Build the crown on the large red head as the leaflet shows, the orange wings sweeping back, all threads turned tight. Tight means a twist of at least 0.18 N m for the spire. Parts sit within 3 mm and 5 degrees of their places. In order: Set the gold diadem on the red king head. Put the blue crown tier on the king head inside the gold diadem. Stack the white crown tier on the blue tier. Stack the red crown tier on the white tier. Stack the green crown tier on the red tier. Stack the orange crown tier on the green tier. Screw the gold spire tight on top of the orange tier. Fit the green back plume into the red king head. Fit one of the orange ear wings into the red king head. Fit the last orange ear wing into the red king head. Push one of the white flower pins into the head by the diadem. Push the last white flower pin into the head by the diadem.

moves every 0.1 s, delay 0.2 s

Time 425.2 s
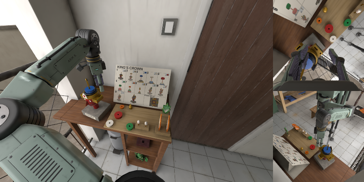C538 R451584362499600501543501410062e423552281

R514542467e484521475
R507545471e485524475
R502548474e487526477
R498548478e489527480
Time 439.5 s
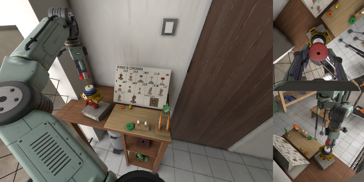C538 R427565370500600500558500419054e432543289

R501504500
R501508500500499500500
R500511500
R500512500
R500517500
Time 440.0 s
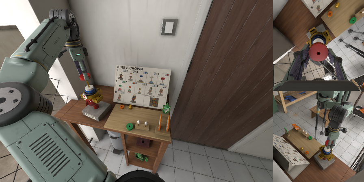C538 R427567370500600500559500419054e431545288

R500522500
R500525500e492510494
R500524500
R500519500
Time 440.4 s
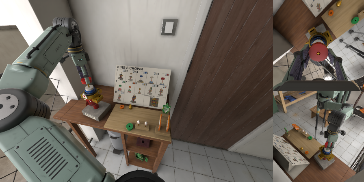C538 R427575370500600500559500419054e427549286

R500513500500500500511
R500507500
hold
hold
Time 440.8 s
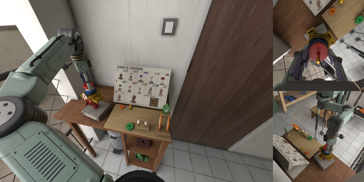C538 R427582370500600500559500419055e426552285

hold
hold
R500492500
R501484500
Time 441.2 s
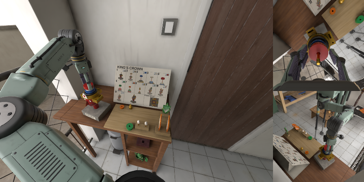C538 R427582370500600500559500419065e426552285

R504477502
R508475505
R517479508e513486511
R526487508e511489510
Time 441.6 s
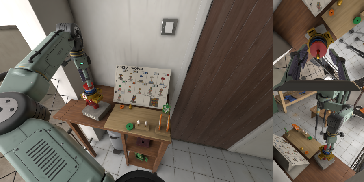C538 R429574371500600500559500419065e429548288

R535497503500499500500e505495504
R541506496500499500497e498501498
R543516486500498500500e491505490
R544524478500498499495e487508486
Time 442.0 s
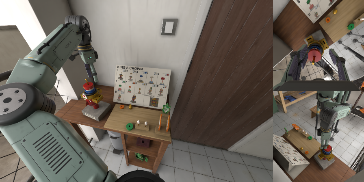C538 R442572372499600500560501420064e431545289

R542530473e485511482
R539532470e486511483
R537535468499499499500
R536535468
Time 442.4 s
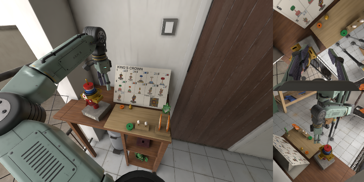C538 R460583362499600501561501421059e426549282

R534536469500499499500
R533537469500499499500e492511490
R532539468e493510491
R531540470499498499500e494511495
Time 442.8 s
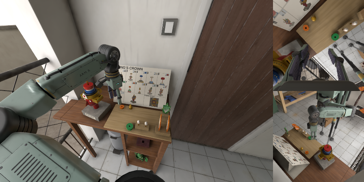C538 R474598349499600501562501422059e421554277

R528541473e495515499
R524543477e496516502
R518541484e496517503
R510535491e497515503
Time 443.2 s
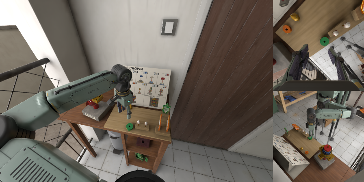C538 R486615337499600500564501423059e419560277

R504526496e498512502
R501517499
R500508500
R500503500
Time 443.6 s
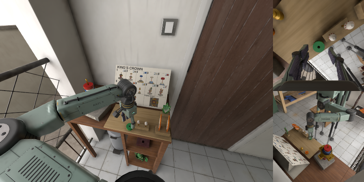C538 R489627335500600500564500423059e418565278

hold
hold
R500505500500499500500
R501510499
R501514499
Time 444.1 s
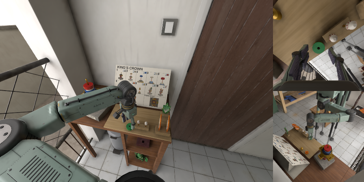C538 R489628335500600500564500423059e418565278

R500515500
R500514500
R500510500
R500505500
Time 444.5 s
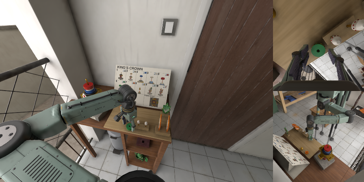C538 R489634334500600500565500424059e418569279

hold
hold
R500500500501500500472
hold
R500500500500500500500
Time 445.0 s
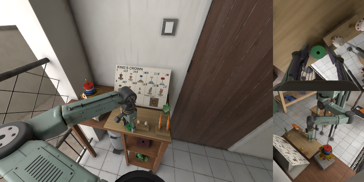C538 R489636335500600500564500424059e418569279

hold
hold
hold
hold
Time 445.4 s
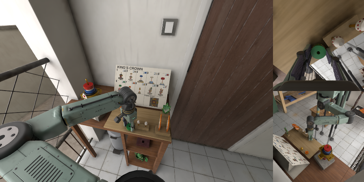C538 R489636335500600500564500424042e418569279

hold
hold
hold
R500493500e501492499
R499485500
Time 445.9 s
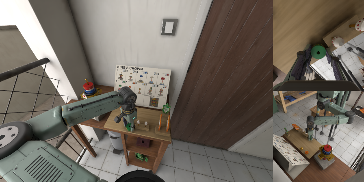C538 R489636335500600500564500424042e418569279

R498473501500499500500
R495464503500498500500
R489456507500495500500
R484452510499492500500e503477492
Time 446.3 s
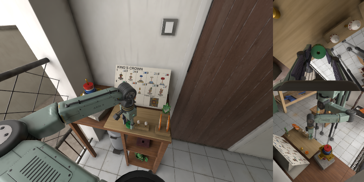C538 R488625335500600501566501424042e418564277

R480450513499490500500e504475492
R478451514500489500500e505477493
R476453515500489500500e505479494
R474453516500489500500e507479496
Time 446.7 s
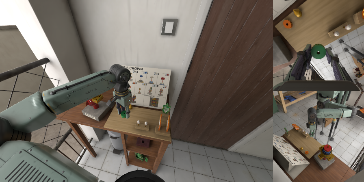C538 R480605340500600500575500434042e419555274

R473454517500489501500e508479498
R473455517500489501500e509480501
R472455518500489500500e510480503
R470457519500489500500e509487508
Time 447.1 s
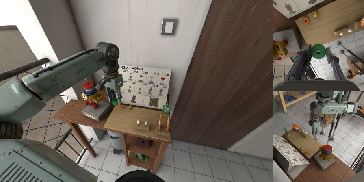C538 R469585347500600500585500447042e423546272

R468460520500488501500e510490511
R465463521500488501500e510493515
R461469522500489501500
R458478523500490501500e512490513
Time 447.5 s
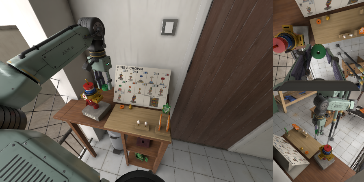C538 R456568355501600500592499462042e427541277

R454489524501491501500e511492513
R455498523501493501500e508498514
R460506520501495501500e505504515
R467509516e504505513
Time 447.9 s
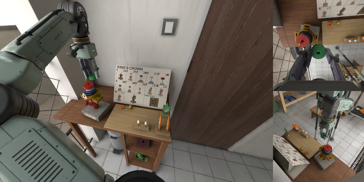C538 R438561364501600500596499473042e431539283

R477509511
R486507507
R493505504500500501500
R497502502
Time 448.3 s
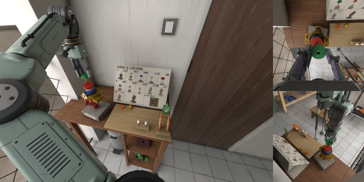C538 R428564369500600500597500475042e432541287

hold
hold
R501504500
R501509500
R500512500
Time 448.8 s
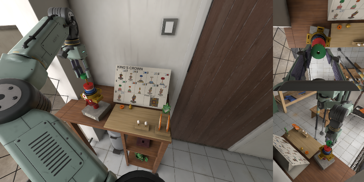C538 R427565370500600500597500476042e432541288

R500513500
R500518500
R500522500
R500520500e493507495
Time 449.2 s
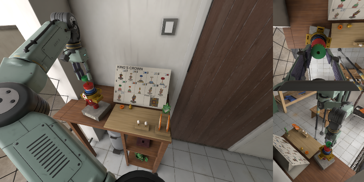C538 R427570370500600500597500476042e430545286

R500514500500500500511
R500506500
R500503500
hold
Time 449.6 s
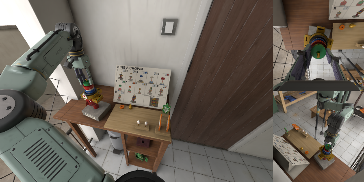C538 R427577370500600500597500476047e428547285

hold
hold
R500493500
R500486501
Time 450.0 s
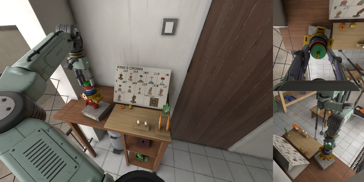C538 R427578370500600500597500476053e427547285

R502477503
R504472506
R509474512
R515479517500499500500
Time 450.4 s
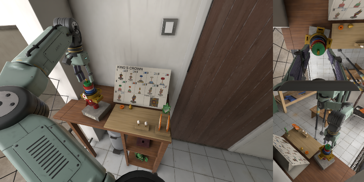C538 R428569371500600500597500476053e431544288

R520490519e519492520
R523500518500499500497e514496515
R528513514e505503508
R533524510500500500497
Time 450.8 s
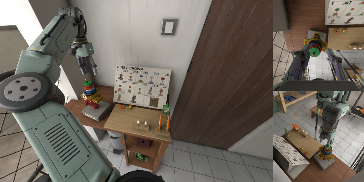C538 R435564378500600500597500477052e439541296

R534534505
R533539501
R532543498e487517495
R530544496e488516495
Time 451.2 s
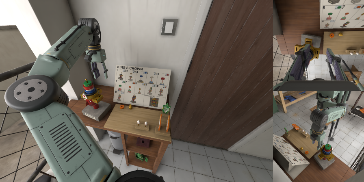C538 R449577381499600500597501477049e436546297

R529547495500499499500e489518496
R527547495
R525548495
R523547495e493520501
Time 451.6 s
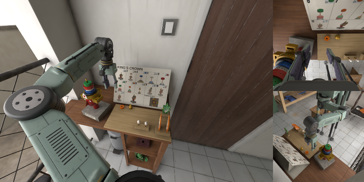C538 R462596379500600500597500478049e432554296

R520547495500499500500e494520501
R517547496e496520503
R511540498e496518501
R506533499e497515501
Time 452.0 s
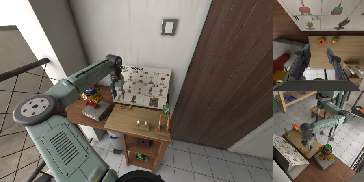C538 R470616377499600500598500479049e429562297

R502522499
R500515499
R500508500
hold
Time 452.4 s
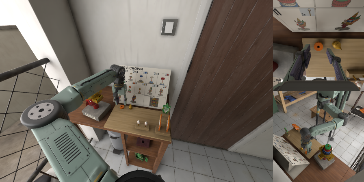C538 R472627376500600500598500478049e428567297

hold
hold
R500505500501500500500
R500510500
R500515500
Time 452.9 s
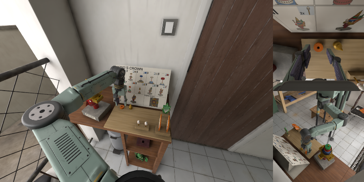C538 R472628377500600500598500478049e428568297

R500516500
R500513500
R500509500
R500505500
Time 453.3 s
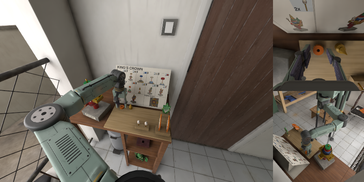C538 R472634377500600500598500478049e428572297

hold
hold
R500500500500500500472
hold
hold
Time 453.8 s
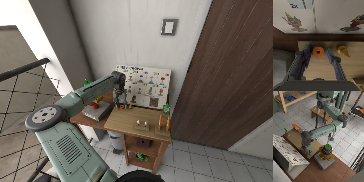C538 R472636377500600501598500478048e428572298

hold
hold
hold
hold
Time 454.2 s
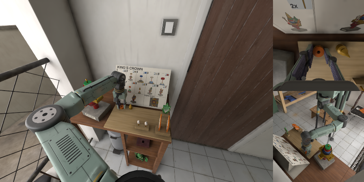C538 R472636377500600501598500478032e428573298

hold
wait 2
R500493500e500492498
R500484499
R499472499
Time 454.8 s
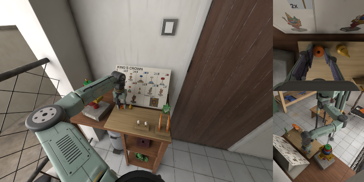C538 R472636377500600500598500478032e428571297

R497463499
R495453498500499500500e502477495
R492447496500498500500e502474493
R490443495499497500500e503472492
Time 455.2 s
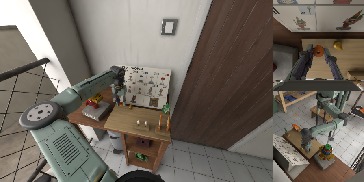C538 R471623376500600501598500479032e428564296

R489444494499497500500e504473492
R488446494499497500500e505475493
R486445494500497500500e506475493
R485445495500497500500e507475493
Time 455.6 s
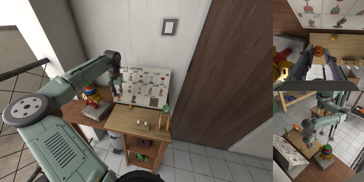C538 R467599374500600501598500483032e430553293

R483447495500497500500e508476494
R479449494499497500500e509478495
R474452494500497500500e509479496
R470463496500497501500
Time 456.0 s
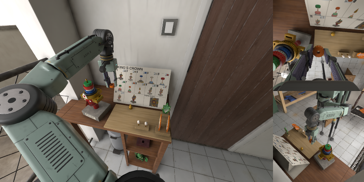C538 R460577372500600501599500487032e433543290

R465474497500497501500
R458488498499497501500
R453497499e498501497
R456504500500499500500e496503496
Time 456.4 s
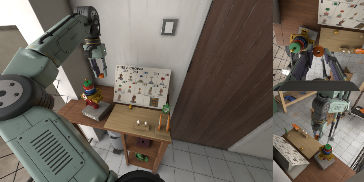C538 R447562370500600500600500491032e434539289

R464507500e495504497
R474508500500499501500
R485506501
R493503501
